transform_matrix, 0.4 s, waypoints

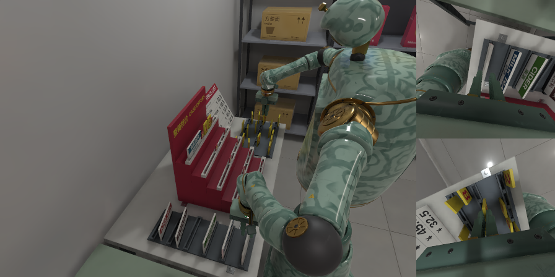R 377 -432 97, 0 -1 -100, -100 8 0, 5. L 247 338 98, 0 0 -100, 100 8 0, 16. Base. Camera 138 834 824, 35 -74 -58, -91 -40 -3
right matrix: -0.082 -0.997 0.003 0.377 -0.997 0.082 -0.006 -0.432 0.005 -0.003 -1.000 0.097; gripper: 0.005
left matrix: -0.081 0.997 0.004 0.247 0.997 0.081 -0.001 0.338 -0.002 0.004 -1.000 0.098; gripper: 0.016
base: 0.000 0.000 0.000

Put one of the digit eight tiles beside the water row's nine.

right matrix: -0.042 -0.999 0.007 0.409 -0.999 0.042 0.003 -0.361 -0.003 -0.007 -1.000 0.185; gripper: 0.000
left matrix: -0.081 0.997 0.004 0.247 0.997 0.081 -0.002 0.338 -0.002 0.004 -1.000 0.097
